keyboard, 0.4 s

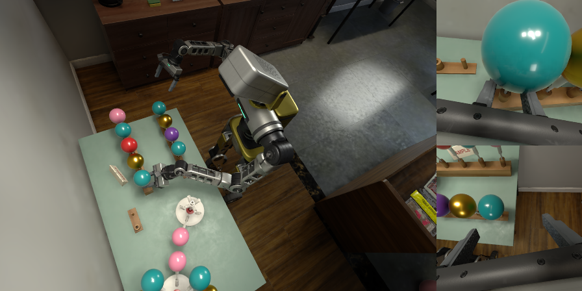R -146 948 826, -40 84 -37, -68 -1 73, 110. L -191 1086 305, -82 53 -20, -25 -1 97, 38. Base. Camera 1207, 14 89 44, 99 -16 0

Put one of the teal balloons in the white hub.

L> x38
